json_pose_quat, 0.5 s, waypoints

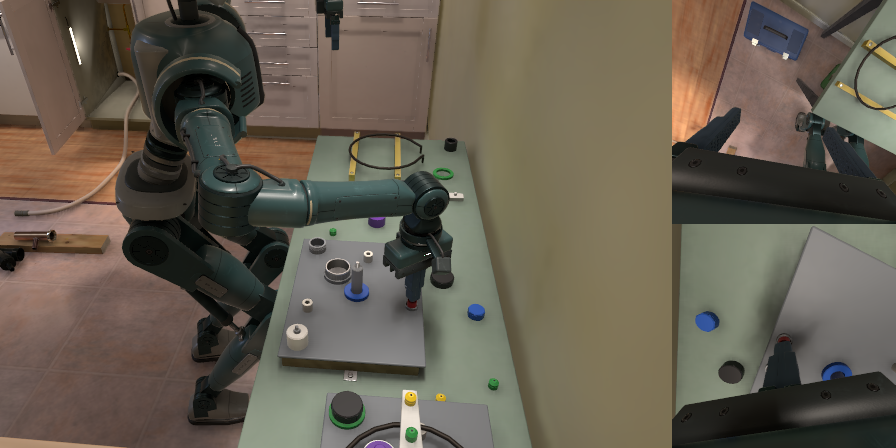R 394 -501 74, 0 0 -100, -94 -34 0, 0. L 387 402 250, 0 0 -100, 0 -100 0, 110. Base. Camera 145 -1173 741, 13 80 -59, 99 -16 0
{"right": {"position": [0.394, -0.501, 0.074], "rotation": [0.001, -0.819, 0.574, 0.000], "gripper": 0.000}, "left": {"position": [0.387, 0.402, 0.250], "rotation": [0.000, -1.000, -0.001, 0.000], "gripper": 0.110}, "base": [0.000, 0.000, 0.000]}

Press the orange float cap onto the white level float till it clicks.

{"right": {"position": [0.413, -0.445, 0.098], "gripper": 0.031}, "left": {"position": [0.387, 0.402, 0.249]}}
